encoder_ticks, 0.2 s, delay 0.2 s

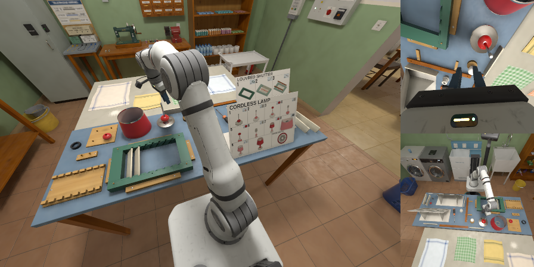R joints -14 34 73 -11 76 86, 659 104 216, -1 -20 -98, 93 36 -8, 26. Torso joints 487. Base. Camera -2 125 656, 63 -21 -75, -32 -95 0
1890,2435,2881,1918,2918,3022,26,487,0,0,2048

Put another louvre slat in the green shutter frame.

1957,2654,2506,2019,3037,3134,26,487,0,0,2048
